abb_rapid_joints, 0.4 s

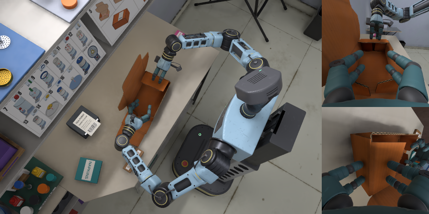R joints 52 41 -53 98 91 -72 -54, 494 -65 68, 3 65 -76, -13 76 64, 44, tips 19 -31 114, 19 30 114, -19 30 114, -19 -30 114. L joints 29 49 -38 92 134 -62 6, 481 106 94, 5 -98 -18, -100 -5 2, 51, tips 19 33 131, 19 -34 132, -19 -33 131, -19 33 131. Torso joints 678. Base. Camera 225 529 1491, 12 -31 -94, -88 -48 5
T_ROB_R: MoveAbsJ [52.1,41.5,-53.3,98.1,91.0,-71.8,-53.9], vmax, fine, tool0;
T_ROB_R: g_MoveTo 44.2;
T_ROB_R: Set_thumb [18.6,-30.5,114.5];
T_ROB_R: Set_index [18.6,29.9,113.8];
T_ROB_R: Set_middle [-18.6,30.1,114.0];
T_ROB_R: Set_ring [-18.6,-30.3,114.3];
T_ROB_L: MoveAbsJ [29.1,49.1,-37.7,92.0,133.6,-62.3,6.3], vmax, fine, tool0;
T_ROB_L: g_MoveTo 50.9;
T_ROB_L: Set_thumb [18.6,33.3,130.8];
T_ROB_L: Set_index [18.6,-33.8,131.6];
T_ROB_L: Set_middle [-18.6,-32.8,130.7];
T_ROB_L: Set_ring [-18.6,32.9,131.0];
Set_torso [678.3];
Set_base [0.0,0.0,0.0];

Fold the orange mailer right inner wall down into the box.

T_ROB_R: MoveAbsJ [60.5,37.4,-64.2,104.1,69.0,-78.1,-37.6], vmax, fine, tool0;
T_ROB_R: g_MoveTo 44.7;
T_ROB_R: Set_thumb [18.4,-31.1,113.7];
T_ROB_R: Set_index [18.6,30.9,114.2];
T_ROB_R: Set_middle [-18.6,30.6,114.1];
T_ROB_R: Set_ring [-18.6,-30.1,114.7];
T_ROB_L: MoveAbsJ [29.0,48.8,-37.7,91.5,133.7,-62.5,5.8], vmax, fine, tool0;
T_ROB_L: g_MoveTo 51.1;
T_ROB_L: Set_thumb [18.5,33.6,131.0];
T_ROB_L: Set_index [18.6,-33.4,131.6];
T_ROB_L: Set_middle [-18.6,-31.7,131.7];
T_ROB_L: Set_ring [-18.6,30.8,130.2];
Set_base [0.0,-0.1,0.0];
